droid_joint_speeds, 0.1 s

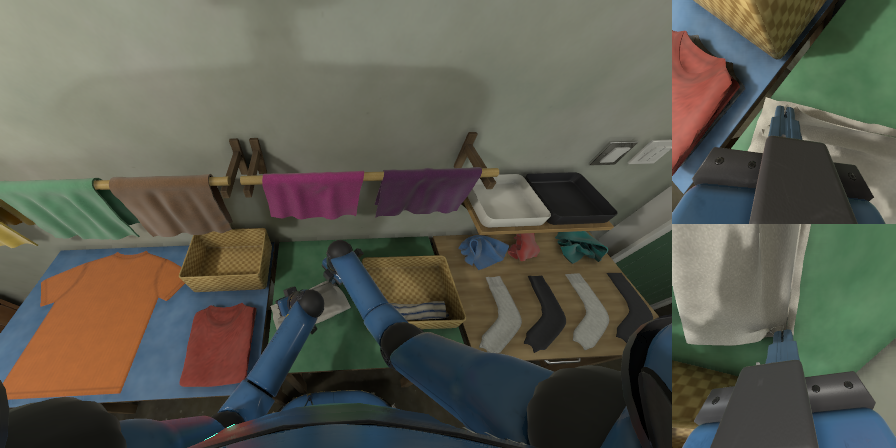R joints -22 21 62 2 -75 -108, 542 -20 804, 11 8 -99, 76 64 13, 2. L joints -30 -3 91 -36 -83 58, 452 153 835, 38 46 -80, 47 -84 -26, 2. Torso joints 765. Base. Head -3 52. Camera 105 -4 1684, 62 -3 -78, -5 -100 0

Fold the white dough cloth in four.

[0.00, 0.00, 0.00, 0.00, 0.00, 0.00, 1.00, 0.02, 0.02, -0.08, -0.07, 0.09, 0.04, 1.00, 0.000, 0.000, 0.000, 0.00, 0.00, 0.00]
